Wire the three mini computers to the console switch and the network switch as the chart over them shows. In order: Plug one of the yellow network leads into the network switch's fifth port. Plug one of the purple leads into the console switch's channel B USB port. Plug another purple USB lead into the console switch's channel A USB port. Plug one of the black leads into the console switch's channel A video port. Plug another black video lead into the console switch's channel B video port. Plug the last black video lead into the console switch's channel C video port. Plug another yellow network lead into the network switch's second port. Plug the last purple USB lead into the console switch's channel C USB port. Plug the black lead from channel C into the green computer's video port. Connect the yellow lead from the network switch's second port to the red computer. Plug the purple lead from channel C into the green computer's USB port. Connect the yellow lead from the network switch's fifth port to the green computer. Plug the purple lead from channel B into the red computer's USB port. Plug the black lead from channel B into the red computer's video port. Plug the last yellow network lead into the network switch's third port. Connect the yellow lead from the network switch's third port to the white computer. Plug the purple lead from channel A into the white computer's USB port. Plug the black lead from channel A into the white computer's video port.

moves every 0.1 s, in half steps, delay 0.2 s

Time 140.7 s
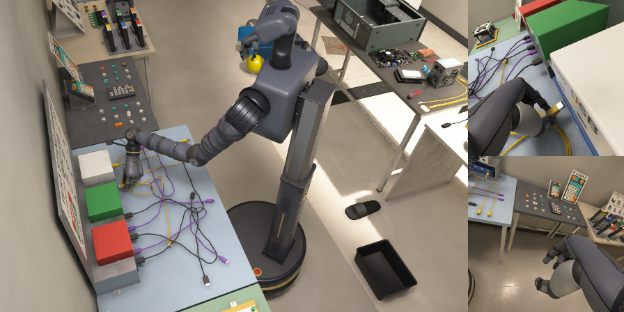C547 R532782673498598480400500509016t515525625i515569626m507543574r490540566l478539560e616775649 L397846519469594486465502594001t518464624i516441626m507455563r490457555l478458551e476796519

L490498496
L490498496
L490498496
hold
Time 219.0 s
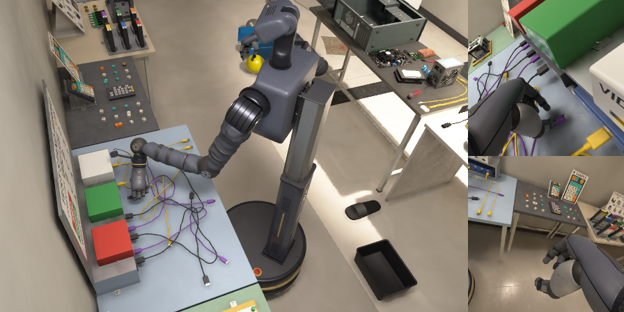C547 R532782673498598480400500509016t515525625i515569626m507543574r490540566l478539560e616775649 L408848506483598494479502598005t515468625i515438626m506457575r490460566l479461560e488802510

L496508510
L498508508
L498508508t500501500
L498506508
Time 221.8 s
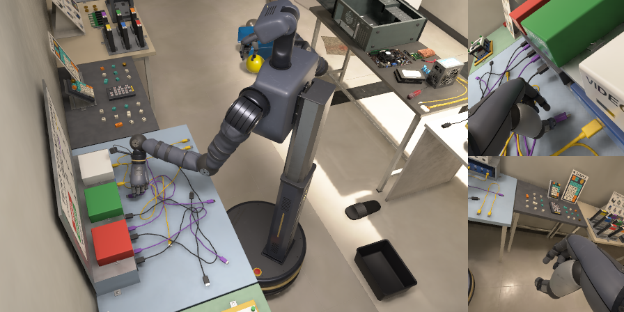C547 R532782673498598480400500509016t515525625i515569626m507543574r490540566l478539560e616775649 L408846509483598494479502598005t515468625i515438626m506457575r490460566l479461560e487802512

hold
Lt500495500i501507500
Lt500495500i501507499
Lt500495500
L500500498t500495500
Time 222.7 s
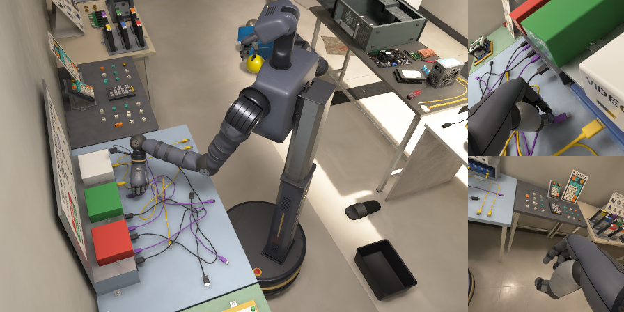C547 R532782673498598480400500509016t515525625i515569626m507543574r490540566l478539560e616775649 L407846508483598494479502598000t515460625i517449625m506456573r490460565l479461559e487802512

Lt500496499i500499500m500500499r500499500l500500499
Lm500500501r500500501l500500501
Lm500500502r500500502l500500502
Li500499500m500500502
Lt500496499r500500501
Lm500500501r500500501
Lt500497499
Li500498500m500500501l500500501
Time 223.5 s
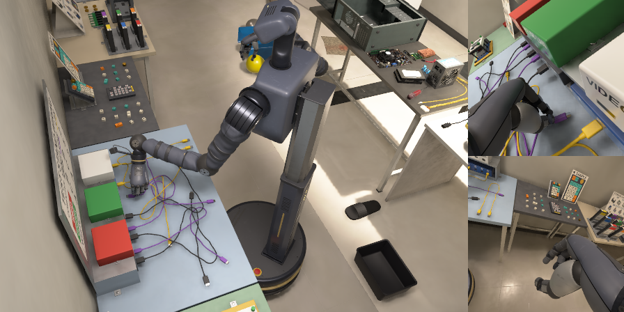C547 R532782673498598480400500509016t515525625i515569626m507543574r490540566l478539560e616775649 L407846508483598494479502598000t515462625i517450625m506457574r490460566l478461559e487802512

hold
Lt500496499i500499500
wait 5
Li500498500
hold
Lt500497499
hold
hold
Lt500496499i500499500
hold
hold
L496504496496508502500
L494510492494514504500t500497499i500498500
L496514492496510502500
L498512498
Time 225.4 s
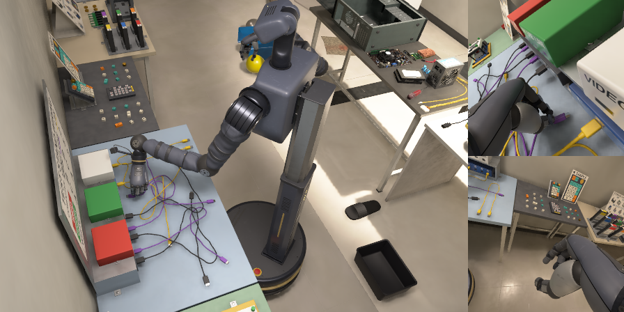C547 R532782673498598480400500509016t515525625i515569626m507543574r490540566l478539560e616775649 L407847508481598493484504599000t515462625i518450625m506457574r490460566l478461560e488802510

L498510504t500496499
L498506510
L498506510l501500499
L498506510
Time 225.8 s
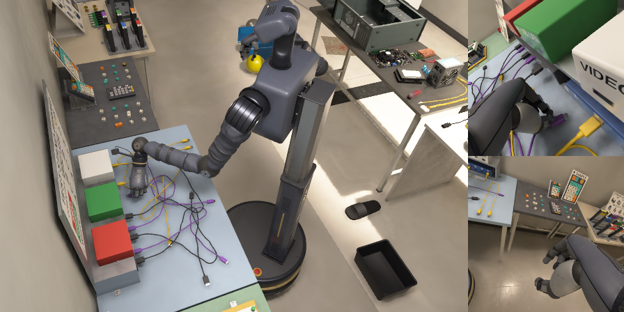C547 R532782673498598480400500509016t515525625i515569626m507543574r490540566l478539560e616775649 L406849508481598492485505599000t515461625i518450625m506457574r490460566l478461560e488802511

L498506508t500497499
L500508508
hold
L500508502t500497499i500500499m500500499
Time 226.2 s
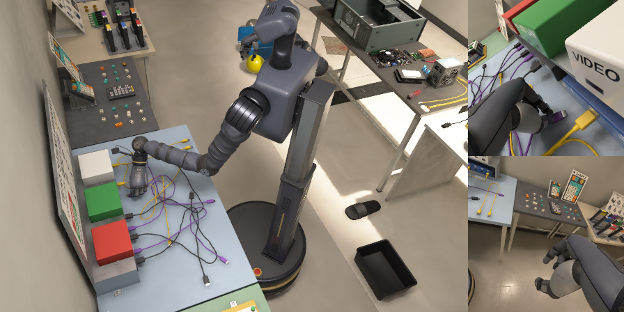C547 R532782673498598480400500509016t515525625i515569626m507543574r490540566l478539560e616775649 L406850510481598492485505599000t515460624i518449625m506457574r490460566l479461559e487802512

Li500501499r500500499
Lm500500498l500500499
Lt500498499r500500498
hold
Lm500500499l500500499
Lm500500499r500499499
Li501501499m500500498r500499499l500499499
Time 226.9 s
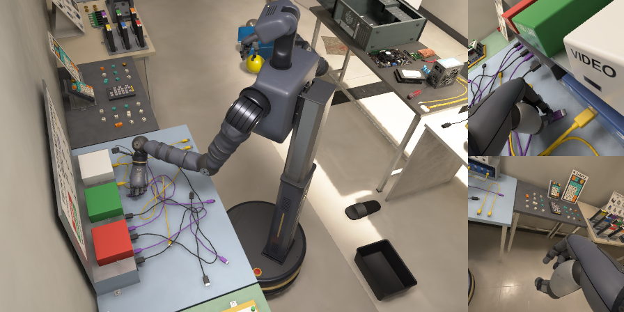C547 R532782673498598480400500509016t515525625i515569626m507543574r490540566l478539560e616775649 L406850510481598492485505599000t514459624i518449625m506456571r490459563l479460557e487802512

Lt500498499m500500498r500499498l500499499
hold
Li500500499m500500499l500500499
L498500500t500498499m500500499
Li500500499r500500499
Lm500500499l500500499
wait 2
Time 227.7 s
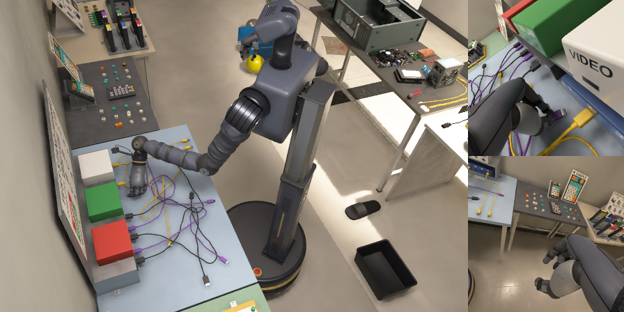C547 R532782673498598480400500509016t515525625i515569626m507543574r490540566l478539560e616775649 L406850510481598492485505599000t514461624i518450625m506456569r490459561l478460556e487802512

Li501499500
Lt500501499i500495501m500500501r500500501l501500501
Lt500507500i500488502m500500504r500501503l501501503
Lt500510500i499482502m500500506r500502503l500501504
Li498487501r500501503l500501503
Lt500504501i498494499
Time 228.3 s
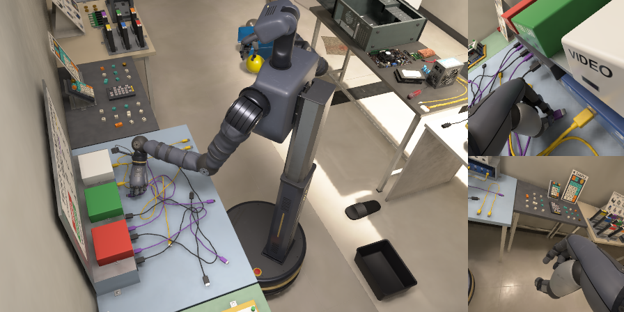C547 R532782673498598480400500509016t515525625i515569626m507543574r490540566l478539560e616775649 L406850510481598492485505599000t514465623i518446626m506457571r491460563l479461557e487802512

Lt500500501i498500499
Lt500498500i499501499r500499501
Li500501499
L502502500t501498500i500501500
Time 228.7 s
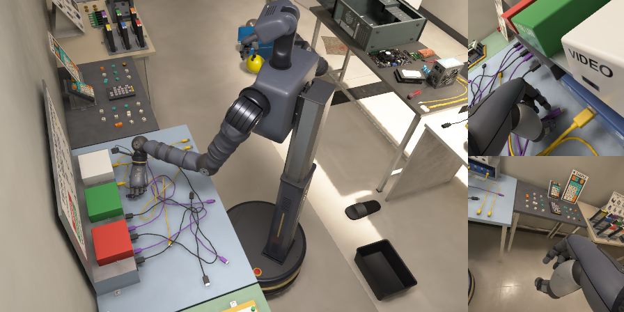C547 R532782673498598480400500509016t515525625i515569626m507543574r490540566l478539560e616775649 L406850510481598492485505599008t514470624i516437626m506456575r491460565l479461559e487802512

L502504500i499500500
hold
hold
L502498500t500499500
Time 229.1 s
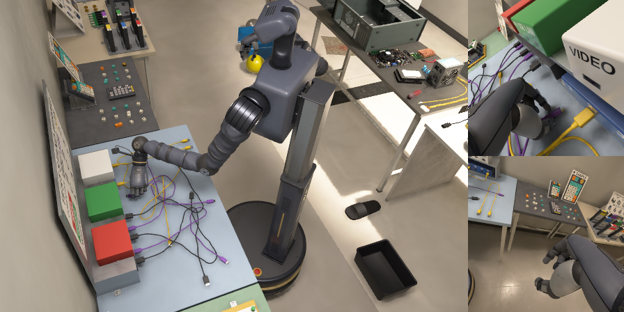C547 R532782673498598480400500509016t515525625i515569626m507543574r490540566l478539560e616775649 L406851510481598492485505599006t515468624i515438626m506456575r491460566l479461559e487802512

L502490500
L500482498
L497482488500504500500
L497486478498506500500
L499496480
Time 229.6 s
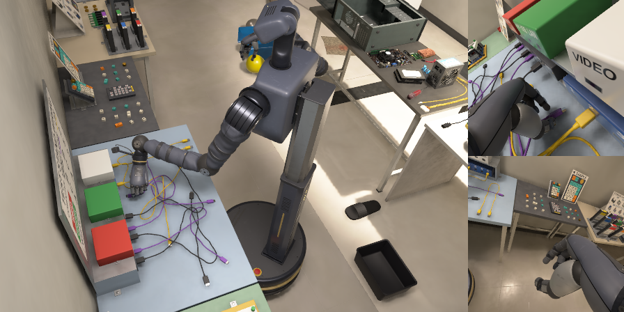C547 R532782673498598480400500509016t515525625i515569626m507543574r490540566l478539560e616775649 L406849510481598492485505599005t515467624i515438626m506456575r491460566l479461559e487802512

L499502488
L502508494502500500500
L502510498504500500500
L500508504506502502500
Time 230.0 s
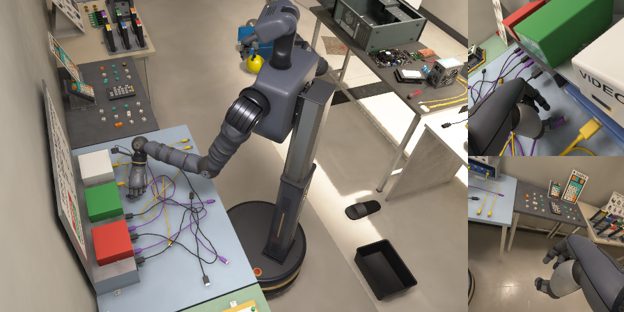C547 R532782673498598480400500509016t515525625i515569626m507543574r490540566l478539560e616775649 L406847506481598492488505599005t515467624i515438626m506456575r491460566l479461559e488803509

L498506506508502502500
L498506506510502502500
L498508508510502502500
L498508510510502502500
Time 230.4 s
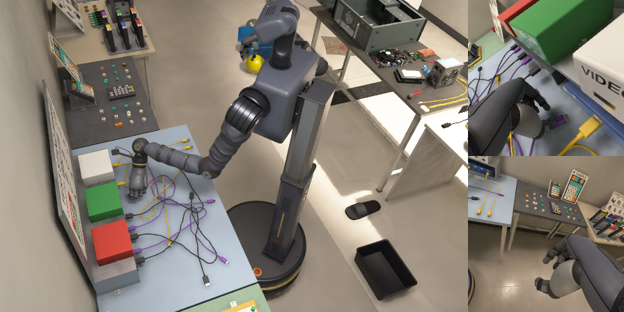C547 R532782673498598480400500509016t515525625i515569626m507543574r490540566l478539560e616775649 L406849507480598498489500599005t515467624i515438626m506456575r491460566l479461559e489803509

L498506508512502501500
L500504504
hold
hold
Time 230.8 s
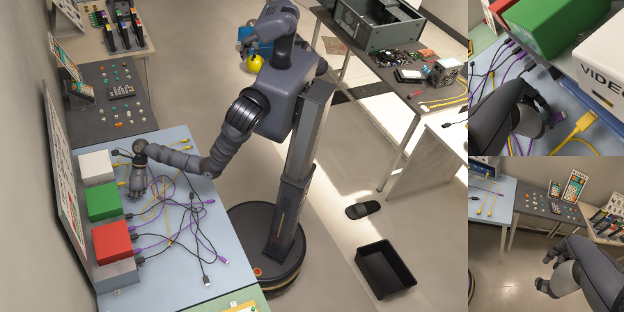C547 R532782673498598480400500509016t515525625i515569626m507543574r490540566l478539560e616775649 L405850509479598506490492599004t515466624i515438626m506456575r491460566l479461559e491804509

L500504504502500500500t499501501
L498504506504502500500
L498506508504502500500t499502501
L498508506504500500500t499503501
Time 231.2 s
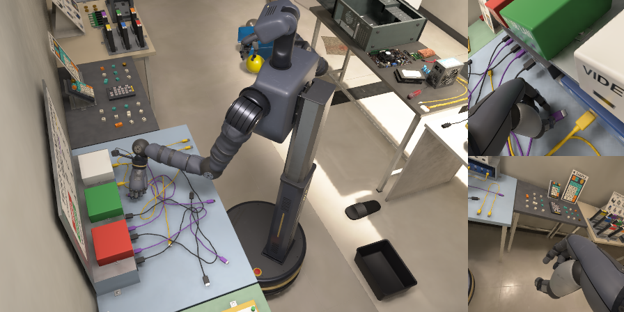C547 R532782673498598480400500509016t515525625i515569626m507543574r490540566l478539560e616775649 L405850510479597508491490599003t515466624i515438626m506456575r491460566l479461559e491804509

L498504506502500500500
L500506506496500500500t500502500
L500508506492498498500
L500508504488498497500
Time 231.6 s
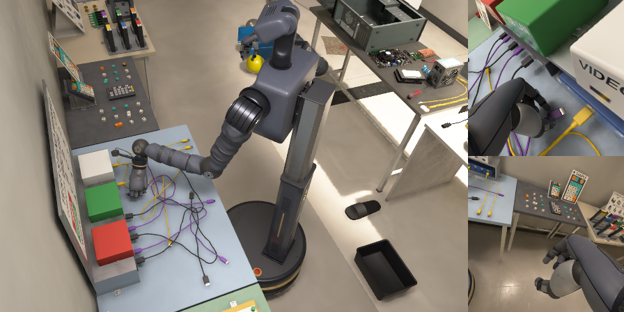C547 R532782673498598480400500509016t515525625i515569626m507543574r490540566l478539560e616775649 L405851511479597509491489599005t515467625i515438626m506456575r491460566l479461559e491803510

L498510500486498499500
L500510498486498499500
L500508498492498498500
L500508498t499499500
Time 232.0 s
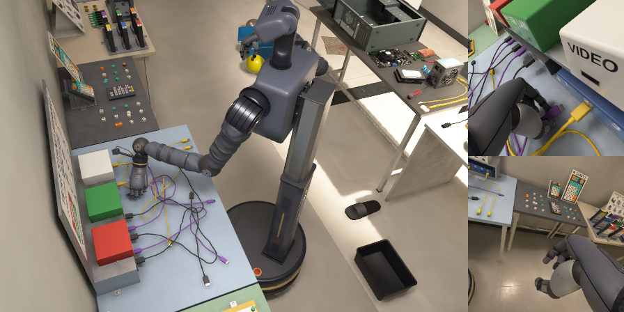C547 R532782673498598480400500509016t515525625i515569626m507543574r490540566l478539560e616775649 L405852512480598500490498599006t515469625i515439625m506456575r491460566l479461559e489803511

Lt499498500i500501500
hold
Lt500498500
hold
Li501502499
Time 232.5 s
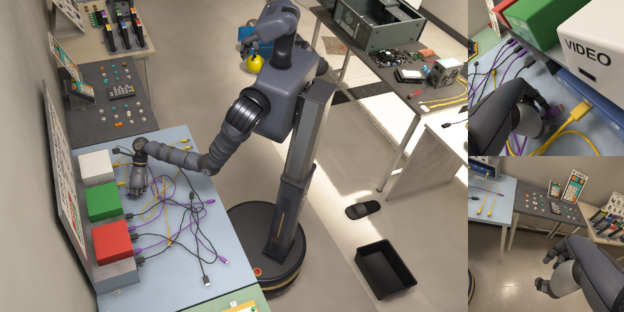C547 R532782673498598480400500509016t515525625i515569626m507543574r490540566l478539560e616775649 L405852512480598498489500599006t515468625i515438626m506456575r491460566l479461559e488802512

Lt500497499
Li501503499
hold
Li499501500
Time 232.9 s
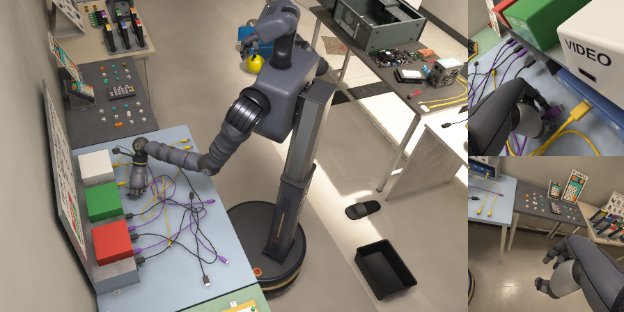C547 R532782673498598480400500509016t515525625i515569626m507543574r490540566l478539560e616775649 L405852512480598498489499599006t515468625i516438625m506456575r491460566l479461559e488802512

Lt501493498i500503499m500500498r499500499l500499499
Lt501491498i501505498m500500497r499500497l501500497
Lt501492498i501505498m500500497
Li500504499m500500497r500500497l501500497
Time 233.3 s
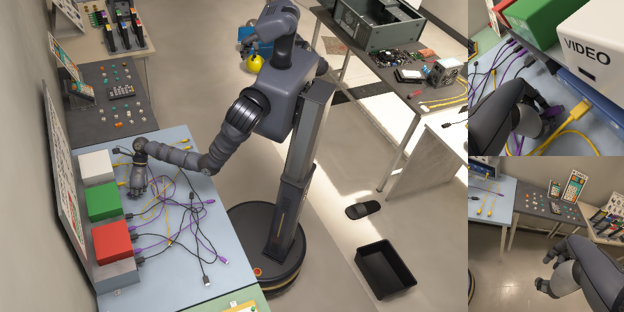C547 R532782673498598480400500509016t515525625i515569626m507543574r490540566l478539560e616775649 L405852512480598499489499599004t515467624i516440625m506456574r490460566l479461559e488802512

Lm500500497r500500497
Lm500500497l500500498
Lm500500497r500500497l500500498
Lt499500501i500498501m500500497r500499498l500499498
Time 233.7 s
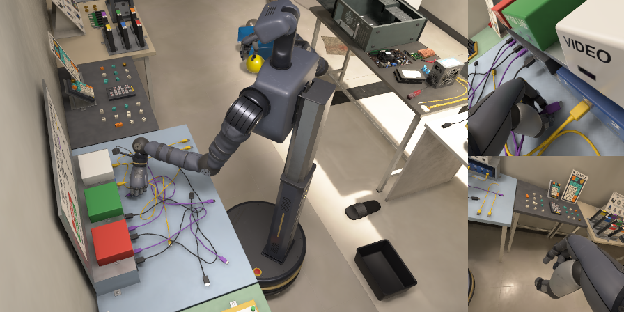C547 R532782673498598480400500509016t515525625i515569626m507543574r490540566l478539560e616775649 L405853512480598498489499599000t516461623i516445624m507456570r490460561l479461555e488802512

L500502498490500498500t499501501l500499499
L500502500482500497500t499502501i500497501m499500500r500499501l500499501
L500502504476500497500m500500502r500500502l500500502
L500500504472500495500m500500503r500500503l501500503
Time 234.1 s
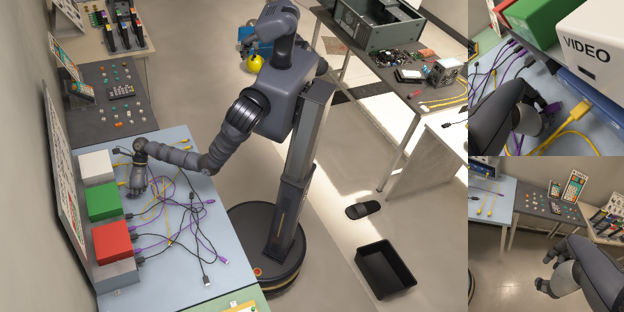C547 R532782673498598480400500509016t515525625i515569626m507543574r490540566l478539560e616775649 L405852512480598494489504599000t516462624i516443624m507456567r490459559l478460553e487802513

L500500504472500495500m500500503l501501502
L498500504474500497500m500500503r500500502l501501502
L500500502480500499500i499500500r500500502
L500500502484500499500t499502500m500500502l500500501
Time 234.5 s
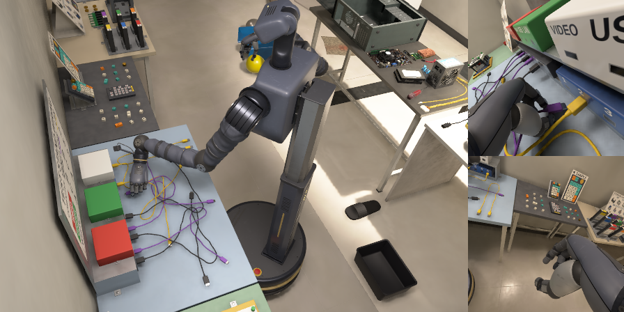C547 R532782673498598480400500509016t515525625i515569626m507543574r490540566l478539560e616775649 L405852512483595475490523597000t516462624i516441625m506456570r490459562l479460556e483799517

L500500500490500498500t499505501i499498501m500500502r500500502l500500502
Lt499506501m500500502r500500502
Lt499506501m500500502l500500502
Lt499506501
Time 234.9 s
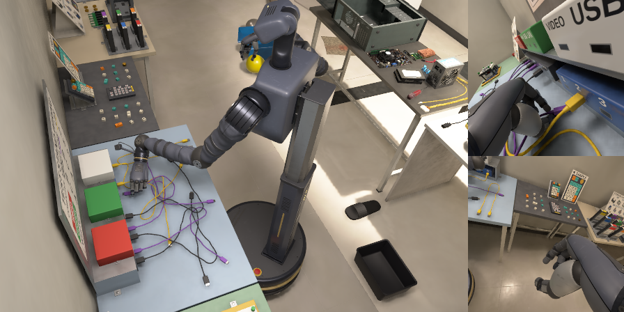C547 R532782673498598480400500509016t515525625i515569626m507543574r490540566l478539560e616775649 L405852512484593466490532594000t516463623i516441625m506456572r490459564l479461558e481798518

Lt499506501
L500500500t499506501
L500500500502500500500
L500502498512500501500t499506502
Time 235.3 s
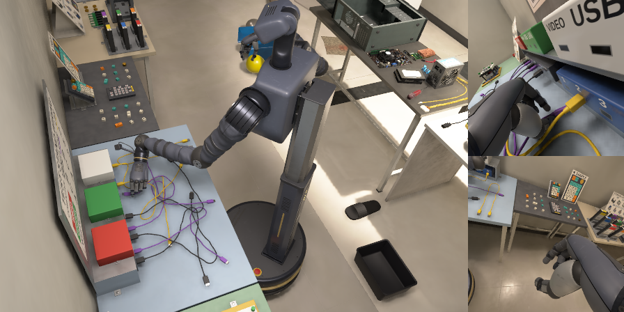C547 R532782673498598480400500509016t515525625i515569626m507543574r490540566l478539560e616775649 L405851512484593466490533594002t515465624i515439626m506456574r490459566l479461560e481798518

L500502494522500503500
L502504492528500503500
L502506492532500505500
L500506492532500505500
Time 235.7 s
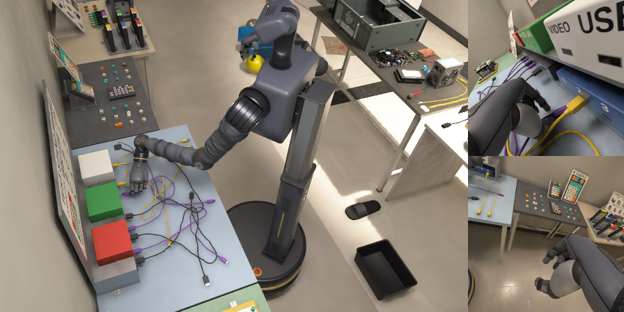C547 R532782673498598480400500509016t515525625i515569626m507543574r490540566l478539560e616775649 L405851512483595474489525596004t515467625i515439626m506456574r490459566l479461560e483799516

L500506494532500503500
L500506494526500503500t499504500
L500504496520500503500
L500504498512500501500t500501500
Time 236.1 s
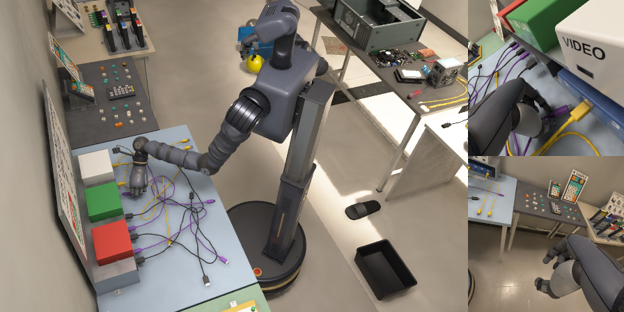C547 R532782673498598480400500509016t515525625i515569626m507543574r490540566l478539560e616775649 L405852512480598499489498599006t515469625i515439626m506456574r490459566l479461560e489803512

Lt501497500
Lt501496499
Li500500499
hold
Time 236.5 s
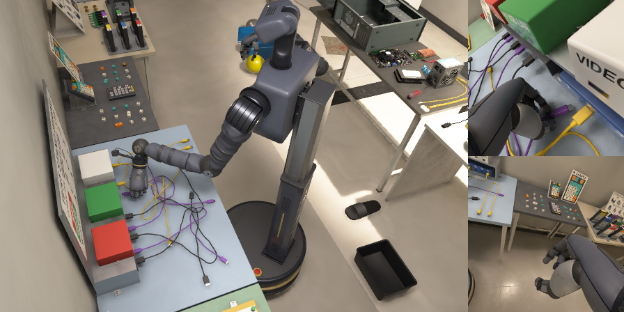C547 R532782673498598480400500509016t515525625i515569626m507543574r490540566l478539560e616775649 L405852511479598506489491599007t514470625i515440626m506456574r490459566l479461560e490803511

L496502502496502500500
L494500504490504498500
L492500504488504499500
L494502502488504499500i500499501
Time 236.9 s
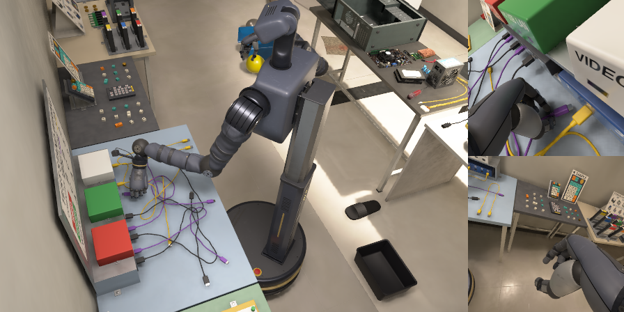C547 R532782673498598480400500509016t515525625i515569626m507543574r490540566l478539560e616775649 L405852512479598504490494599004t515467624i516440625m506456574r490459566l479461560e489803512

L496500502
Lt500498500i500502500
Lt501493499i501507498m500500497r500500498l500500498
Lt501495499i501505498r500500497l501500497
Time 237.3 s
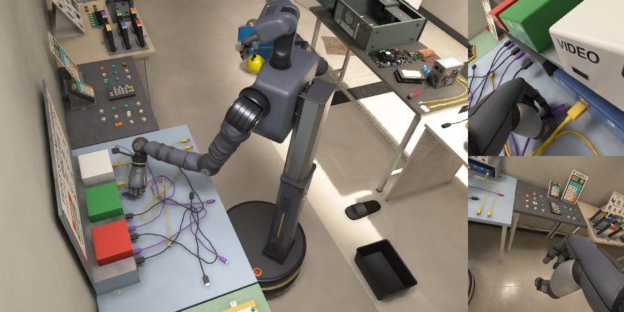C547 R532782673498598480400500509016t515525625i515569626m507543574r490540566l478539560e616775649 L404852512480598498492500600004t515467624i516439626m506456574r490459566l479461560e488802512

Lt500501500i500498500m500500497
hold
Lt500501501i500499501m500501500r500500501l500500501
Lt500497500i500503500m500500499r499500500l500499500
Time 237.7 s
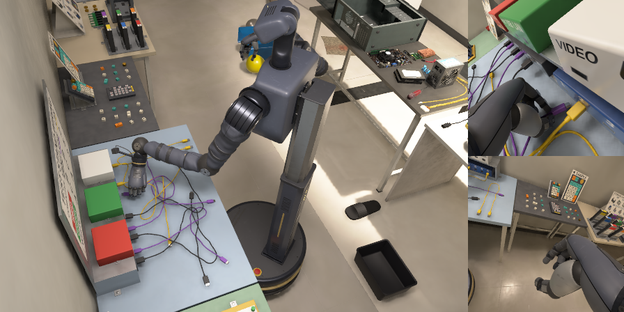C547 R532782673498598480400500509016t515525625i515569626m507543574r490540566l478539560e616775649 L404852512480598498492500600000t515464624i516442624m507456571r490459563l479461557e488802512

Lt500495499i500505499m500500498r500499498l500499498
Lt500494498i500506498m500500497r500500497
Lm500500497r500500497l500500498
Lm500500497r500500497l500500498
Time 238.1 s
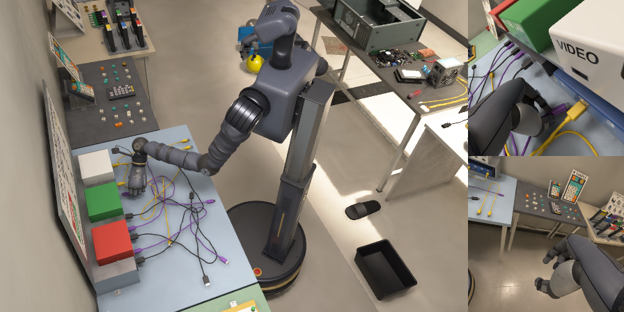C547 R532782673498598480400500509016t515525625i515569626m507543574r490540566l478539560e616775649 L404852512480598498492500600000t515463624i516443625m507456570r490459563l479460557e488802512

Ll500499498
L504500498500498500500m500500498r500499498
L508500496
L514500493502496500500
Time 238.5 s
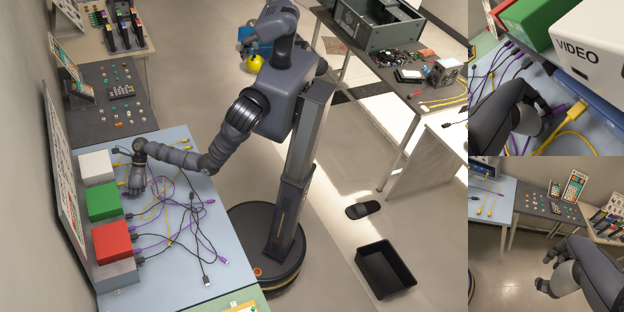C547 R532782673498598480400500509016t515525625i515569626m507543574r490540566l478539560e616775649 L404852512480598498492500600000t515462623i516444624m507456567r490459559l478459553e488802512

L518500491502494500500i501504499l500500499
L521500487502490498500t501495499m500499499r500499499
L525500485502488498500
L527500483502488498500i500505499
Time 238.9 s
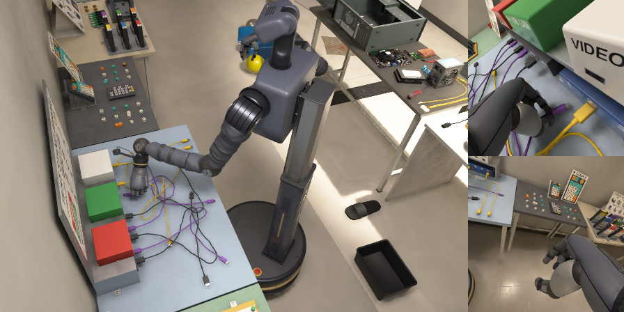C547 R532782673498598480400500509016t515525625i515569626m507543574r490540566l478539560e616775649 L407852510480598498488499599000t515462623i516444624m507456566r490458558l478459553e491803512

L527500481504488498500m500500499
L523500481504488500500t500494498i501506498r500500499
L519500483502490500500t500493498i501506498m500500499l500499499
L515500487500492500500i501506498
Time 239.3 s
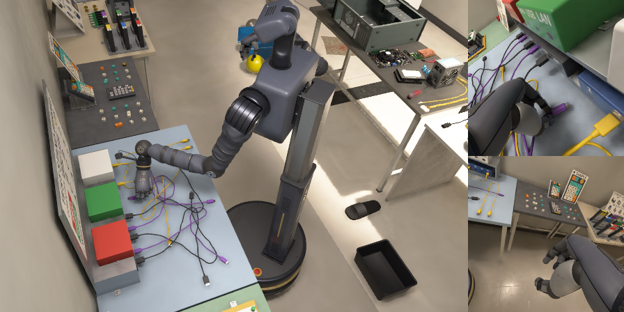C547 R532782673498598480400500509016t515525625i515569626m507543574r490540566l478539560e616775649 L413852506482598499479497598000t515462624i516444625m507455564r490457557l478459552e495805511

L512500490500494498500m500500499
L506500494t500493498i501507498r499499499
Lt500492498
hold
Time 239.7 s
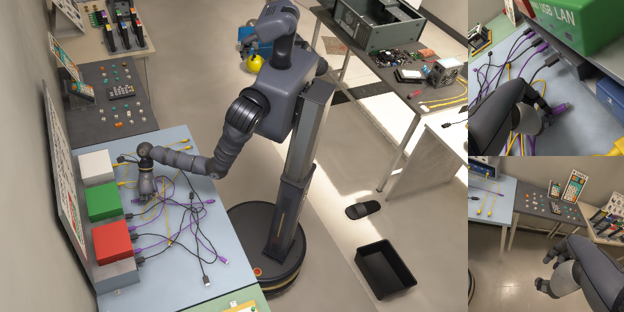C547 R532782673498598480400500509016t515525625i515569626m507543574r490540566l478539560e616775649 L416852504482598499474497597000t515462624i516444625m507455564r490458557l478458551e496805510

Li501508497
Lt501491497
Lt501496498i501504498m500500502r500501502l501501501
Lt500505500i500495500m500503504r500501503l501502505
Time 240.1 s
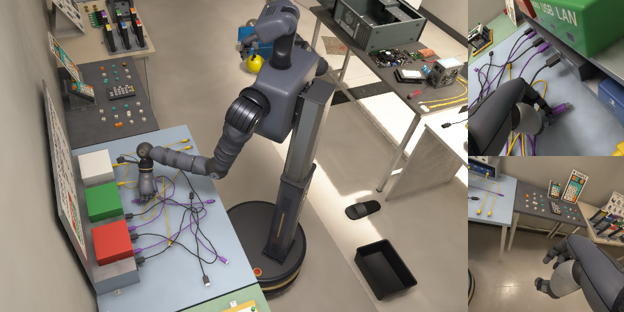C547 R532782673498598480400500509016t515525625i515569626m507543574r490540566l478539560e616775649 L416852504483598499474497596000t515462624i516445625m507455563r489457556l478458551e496805510

Lt500510500i499490500m499501509r500502508
Lt500511501i499489501
Lm500499505
Lt500503500m500500502r500501503l500500502
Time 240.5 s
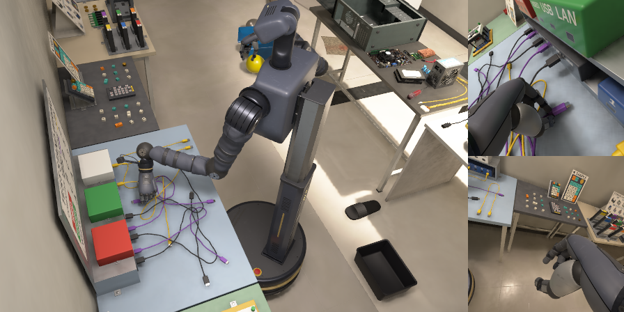C547 R532782673498598480400500509016t515525625i515569626m507543574r490540566l478539560e616775649 L416852504483598499474497596005t515468624i516438625m506457570r490459562l478460556e496805510

Li499498500m500500502r500500502
Li499498500r500500502
L500494500l500500501
L500488500
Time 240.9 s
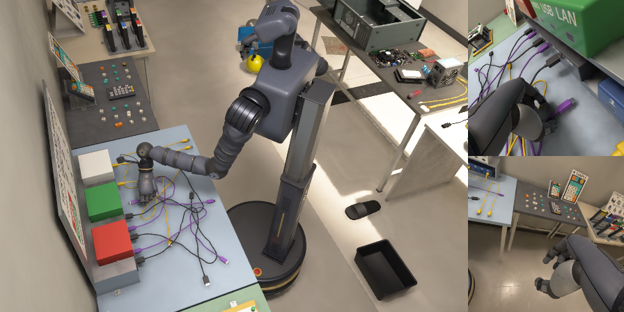C547 R532782673498598480400500509016t515525625i515569626m507543574r490540566l478539560e616775649 L416852504483598498474497596012t515473624i515434625m506456574r490459566l478460558e496805510

L498480500i499500500
L494476498500502498500i500501500
L488478497498506494500l501501501e482496489
L486484495496510490500
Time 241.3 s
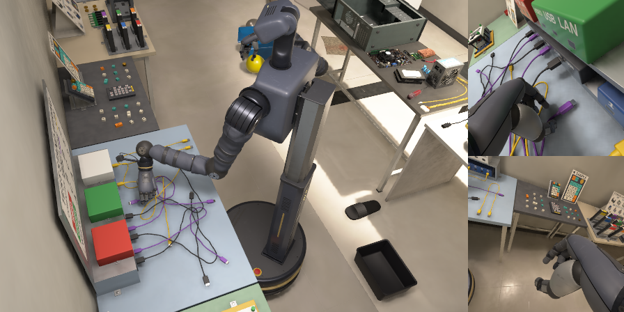C547 R532782673498598480400500509016t515525625i515569626m507543574r490540566l478539560e616775649 L415848504483599499474497597013t515473624i515433625m506456574r490459566l478460558e495805510

L486490495496510490500
L488492497498508492500
hold
hold
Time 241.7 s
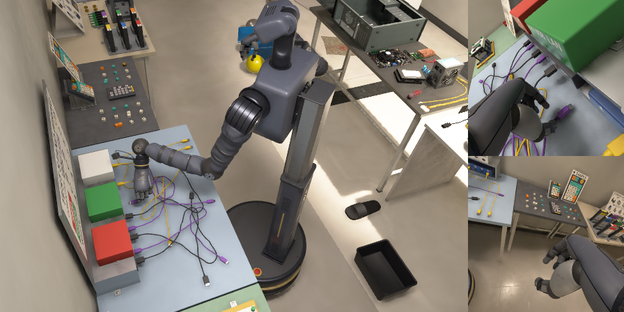C547 R532782673498598480400500509016t515525625i515569626m507543574r490540566l478539560e616775649 L413846503489599497480501598012t515473624i515433625m506456574r490459566l479461559e492804508

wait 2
Lm500504501
Lm500501504
Lm500501505
Lm499500505
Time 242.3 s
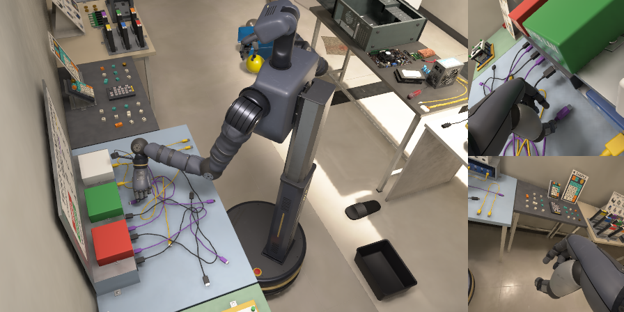C547 R532782673498598480400500509016t515525625i515569626m507543574r490540566l478539560e616775649 L413845503490599497481501598011t515473624i515434625m506459576r490459566l479461559e490804508

Lm499501504
Lm500501504
Lm500501504
Lm500501504
Lm500501504
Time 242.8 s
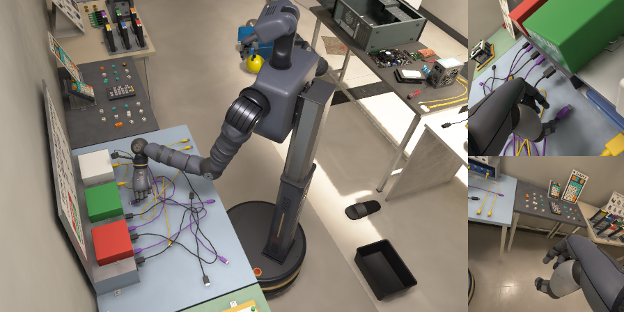C547 R532782673498598480400500509016t515525625i515569626m507543574r490540566l478539560e616775649 L413845503490599497481501598011t515473624i515434625m506460582r490459566l479461559e490804508

Lm500501504
Lm500501504
Lm500501504
Lm500502503
Lm500499505
Lm500499505
